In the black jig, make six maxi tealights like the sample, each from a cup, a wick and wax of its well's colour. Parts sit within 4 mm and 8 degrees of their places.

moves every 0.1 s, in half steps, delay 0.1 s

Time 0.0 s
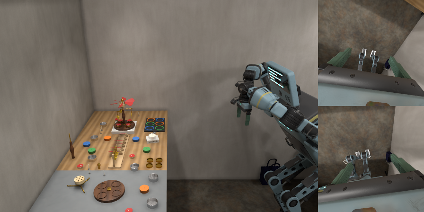C522 R659683714500600500487500599110e706635775 L627677628500600500487500599110e673649571

hold
R500496500 L500496500e496504501
R502486500e506484497 L502484500e488510502
R502472500e510468497 L502470502e484506504
R502460500e511456494 L502460502e485496508
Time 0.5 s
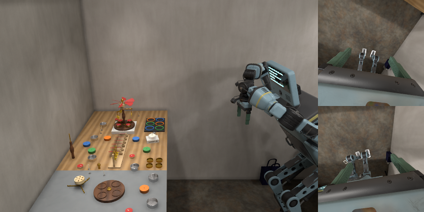C522 R659679713500600500487500599110e707632774 L627674628500600501487499599110e671650572

R500450500e511452494 L502452500e490486512
R500448500500500502500e509454495 L500450500e498472512
R500456500e508456497 L500456500e503462508
R500458500500500500500e507454495 L500456500500500502500e507458505
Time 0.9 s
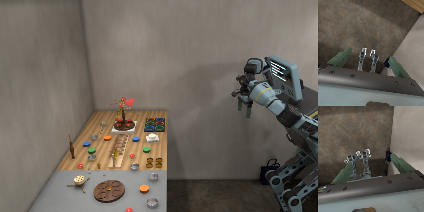C522 R660668714499600500487499599110e709621773 L627663628500600501487499599110e670644574

R500460500e505458495 L500458500e507458505
R500462500e506460497 L498462500e507460505
R500464500e504460497 L498464500e505462505
R500458500e504458497 L500460500e505460505
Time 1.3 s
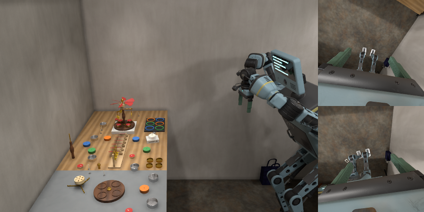C522 R660660714500600500487500599110e710612772 L627654628499600501487499599110e672635575

R500456500e505456495 L500458500e507458507
R500462500e506458497 L500462500e507460505
R498464500e504458497 L500462500e505462505
R498462500e502458498 L500462500e505462505
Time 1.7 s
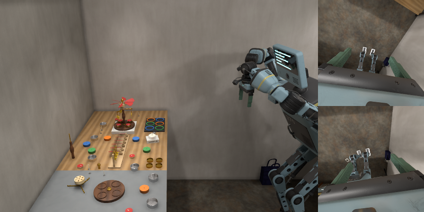C522 R660651714499600500487500599110e711603771 L627645628499600501487499599110e673627576

R498466500e502458498 L498468500e505462503
R498480500e500466498 L498482498500500498500e502472500
R498494498500500498500 L498496498
hold
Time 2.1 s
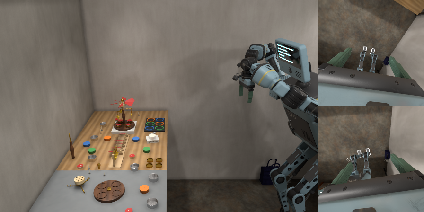C522 R659646714500600500487500599110e711596771 L627641628500600501487499599110e674621577

R500500500 L500502500
hold
hold
L500498500 B501500499
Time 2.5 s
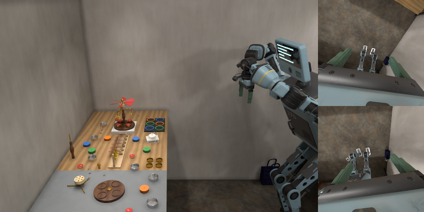C522 R659646714500600500487500599110e711596771 L627641628500600501487499599110e673621577

B508500494
B521499484
B536498472
B548497463
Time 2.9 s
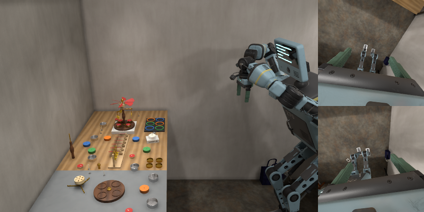C522 R655646717500600500491500600110e708596772 L619640633499600501492499600110e661621580

B555497458
B557497456
B555497457
B548497463
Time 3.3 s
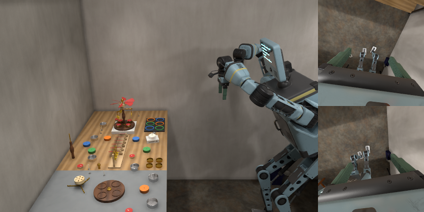C522 R637646728500600500505500600110e699596776 L590641649500600501505499600110e627621591

B538497470
B524498481
B510500492
B508502493
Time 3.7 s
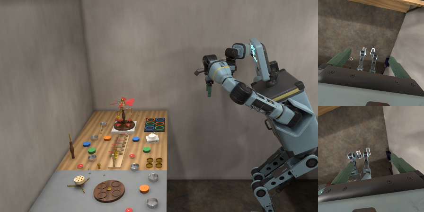C522 R629647735501600500511500599110e694596778 L577641660501600500511500599110e611621599

B519504484
B535507472
B548509463
B555510458
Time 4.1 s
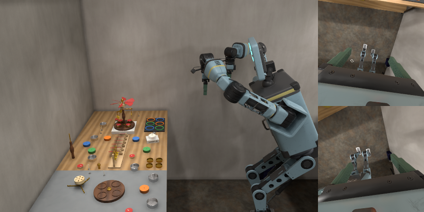C522 R623646740500600500518500598110e690596778 L565641668500600501519499598110e594621605

B557510456
B554510458
B547509463
B536507471
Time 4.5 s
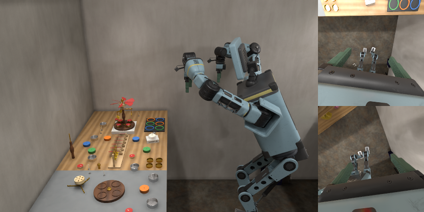C522 R609646749501600500531500595110e681596778 L543641685500600500531499595110e564621619

B522504482
B510502492
B508503493
B519509484
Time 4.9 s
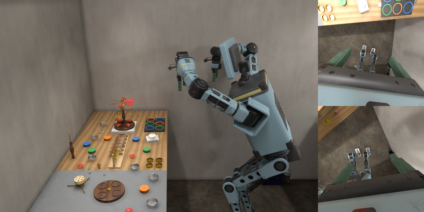C522 R606646752500600500535500594110e678596779 L538641691500600500535500594110e555621624

B534516471
B546520462
B552523457
B553523457
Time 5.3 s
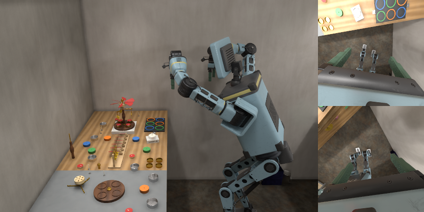C522 R596646756501600500544500590110e671596775 L521641703501600501544499590110e532621635

B550521459
B543519464
B532515472
B519509483
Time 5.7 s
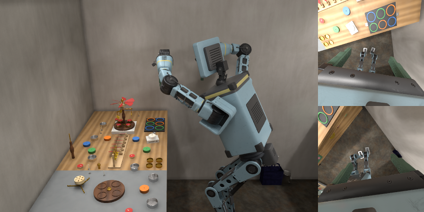C522 R585647763501600500554500584110e663596773 L505641718501600500554499584110e509621649

B508503493
B506504493
B513511486
B523519477
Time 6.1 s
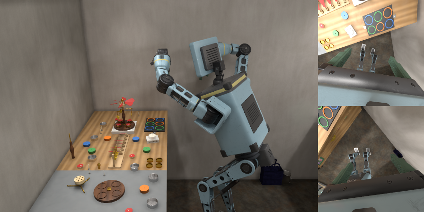C522 R586646764500600500557500582110e661596772 L505640722500600500557500582110e503621653

B531525470
B537529464
B540531461
B539531462
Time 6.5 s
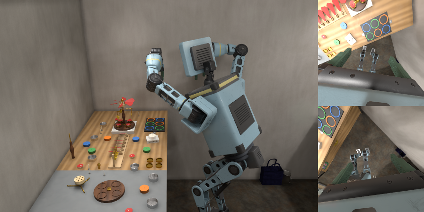C522 R576646766500600500565500576110e653596766 L490641732500600500565499576110e484621664

B537529464
B532525468
B526520474
B517514483
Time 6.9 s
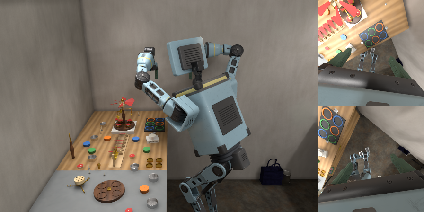C522 R567646768501600500572500569110e645596761 L479641744501600500572499569110e466621676

B508507492
hold
hold
hold
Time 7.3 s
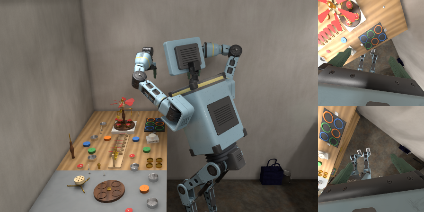C522 R567646769500600500573500568110e644596760 L479641745500600500573499568110e464621678

hold
hold
hold
hold
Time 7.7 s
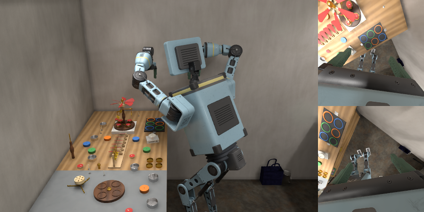C522 R567646769500600500573500568110e644596760 L478641745501600500573499568110e464621678

L493506491e492494487
L483514478e481490469
L467526458e465488445
L452538441500500500460e456486424
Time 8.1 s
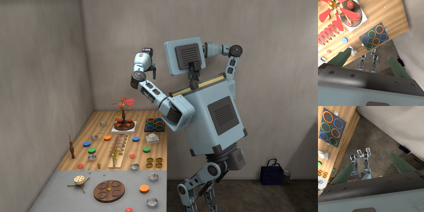C522 R567646769500600500573500568110e644596760 L475644741500600500573500568110e460619671

L445546430e448502415
L442550426e447524419
L440550426498500500500e449536421
L440550424e456538422
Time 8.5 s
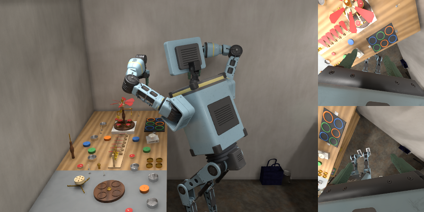C522 R567646769500600500573500568110e644596760 L462655725500600500573500568070e448623652

L442548426e463536419
L442552426e469538418
L440550426e475540415
L442548426e481540418
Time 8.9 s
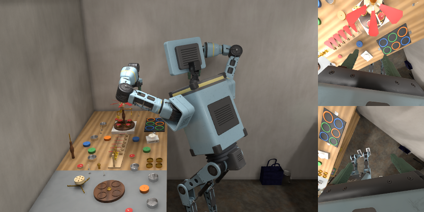C522 R567646769500600500573500568110e644596760 L449666708500600500573500568070e442632634

L442550426e488538421
L440550424e493536418
L440550424
L440550426
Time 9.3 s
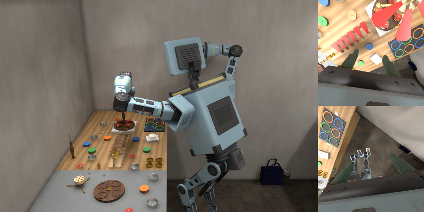C522 R567646769500600500573500568110e644596760 L436677692500600500573500568070e440640616

L442550426
L442550426
L442552424500500500500
L442550426
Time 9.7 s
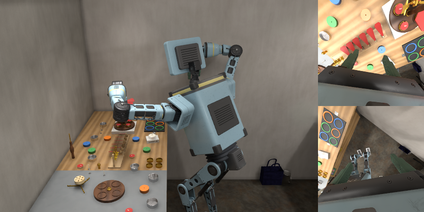C522 R567646769500600500573500568110e644596760 L423688675500600500573500568070e442649602

L442550426
L442550428
L442552428
L440552426
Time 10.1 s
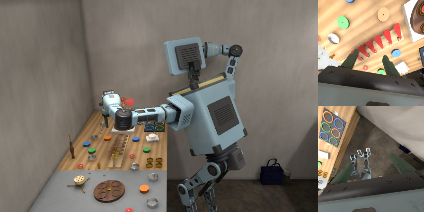C522 R567646769500600500573500568110e644596760 L410700659500600500573500568070e446655591

L442550426
L442552424
L442552428
L442552428
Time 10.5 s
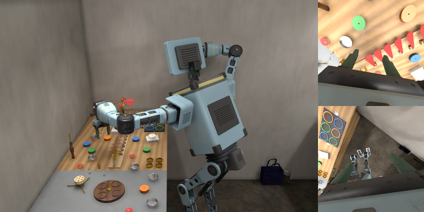C522 R567646769500600500573500568110e644596760 L398711642500600500573500568070e449658585

L443552430
L447552433
L457546446
L467538458
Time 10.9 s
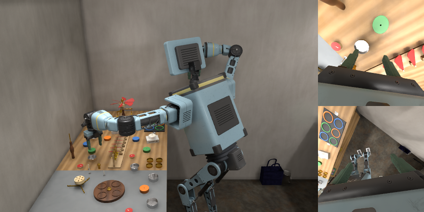C522 R567646769500600500573500568110e644596760 L386722628500600500573500568070e450660584

Re498500500 L480528477e495496507
L490520489
L495510497
hold
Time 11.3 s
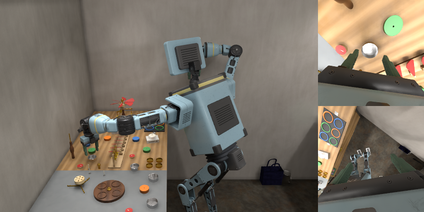C522 R567646769500600500573500568110e644596760 L383727624500600500573500568070e449660586

hold
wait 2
L500502500
hold
hold
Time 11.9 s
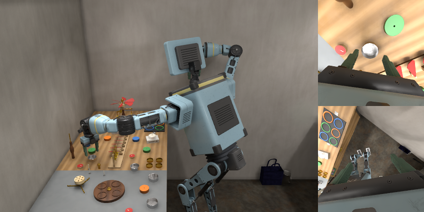C522 R567646769500600500573500568110e644596760 L383727625500600500573500568070e449660586

hold
L500510498500500500497
L499522496
L499534496
L500540498500500500497
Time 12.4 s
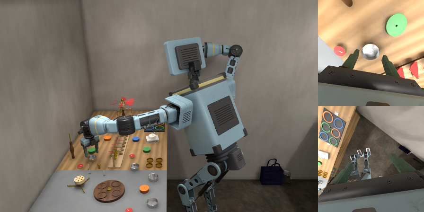C522 R567646769500600500573500568110e644596760 L383732624500600500573500568067e449660586

L500530500
L500514500
hold
L500502500
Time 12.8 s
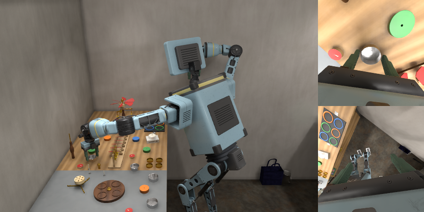C522 R567646769500600500573500568110e644596760 L383736624500600500573500568064e448661587

L500500500500500500497
hold
L500500500500500500497
hold
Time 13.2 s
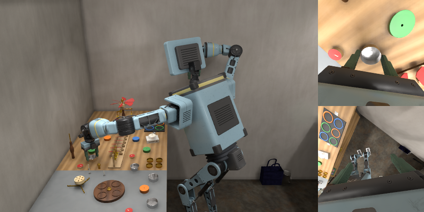C522 R567646769500600500573500568110e644596760 L383736624500600500573500568058e448661587

L500500500500500500497
hold
hold
L500500500500500500497
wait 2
L500486500
L500468502
L507444507
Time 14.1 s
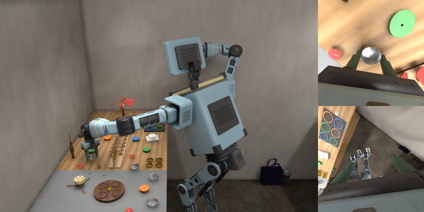C522 R567646769500600500573500568110e644596760 L383734624500600500573500568055e449661586

L518424513
L537420529
L553426544
L565436555
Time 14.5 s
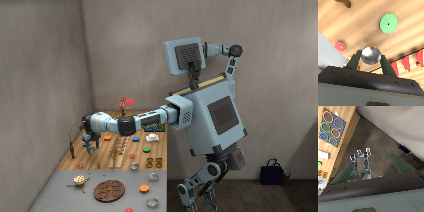C522 R567646769500600500573500568110e644596760 L389718629499600500573500568055e452659582

L572448560
L575456563
L577460565
L577464569
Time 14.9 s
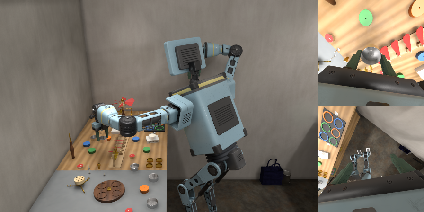C522 R567646769500600500573500568110e644596760 L405707642499600500573501568055e452658581

L578470573
Re498500500 L576476575e482484529
L574480574e479480536
L574484576e476480544
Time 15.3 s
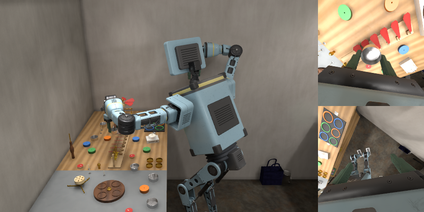C522 R567646769501600500573500568110e644596760 L422700657499600500573501568055e448655587

L575492578
L571498580
L569504580
L569510582e475484577
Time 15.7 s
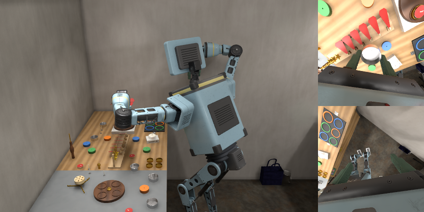C522 R567646769500600500573500568110e644596760 L438699675499600499573501568055e442651601

L567516583e478480582
L565520583e481486590
L563526583e486490593
L559532582
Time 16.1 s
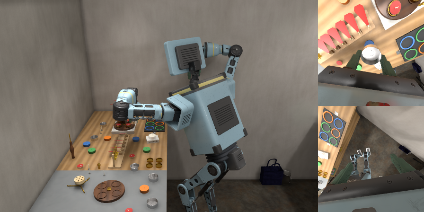C522 R567646769500600500573500568110e644596760 L452703693500600499573501568055e438648620

L557536582
L557540582
L553544581
L548550578e514514593
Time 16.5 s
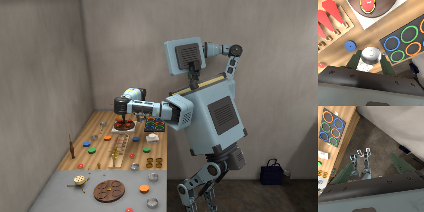C522 R567646769501600500573500568110e644596760 L465711711500600499573500568055e438651642

L545554570
L534552551
L522546535
L511536519
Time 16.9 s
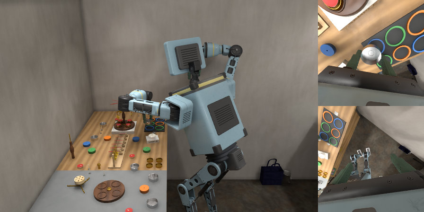C522 R567646769500600500573500568110e644596760 L474723725500600499573500568055e442655657

L503526506
L500514500
L500508498
hold
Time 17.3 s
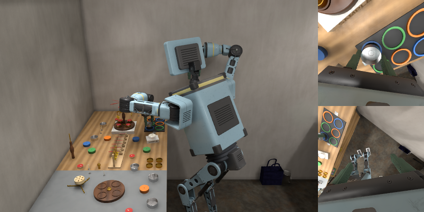C522 R567646769500600500573500568110e644596760 L475727727500600500573500568055e442658658

hold
hold
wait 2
L502512502
L505524503
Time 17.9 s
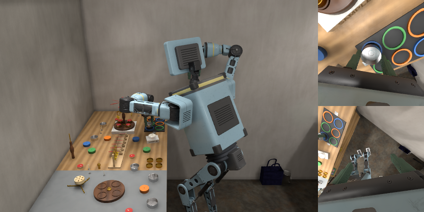C522 R567646769500600500573500568110e644596760 L475728727500600500573500568055e442658658

L504526501
L502522502
L502514500
L500506500500500502510
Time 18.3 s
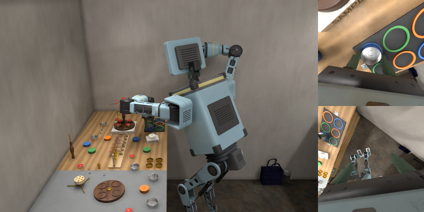C522 R567646769500600500573500568110e644596760 L475733727500600500573500568056e442661659

hold
L500502502
hold
hold
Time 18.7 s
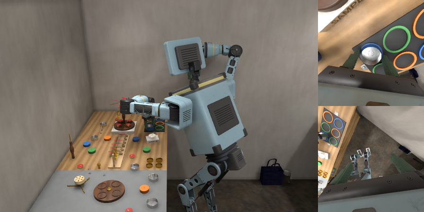C522 R567646769500600500573500568110e644596760 L475734727499600500573501568066e442661660

hold
L500486500e500486500
L499472496
L495452483
L490440463500500498504
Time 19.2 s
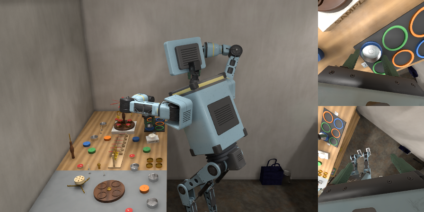C522 R567646769500600500573500568110e644596760 L475728725499600500573501568066e442657658

L482446436
L476462413500500500500e477474406
L473474401
L472480399
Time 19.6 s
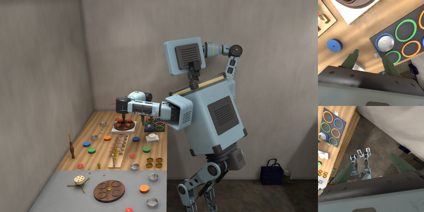C522 R567646769500600500573500568110e644596760 L470718708500600500573500568070e438652639

L474486399
L475486401
L474486399
L474488399
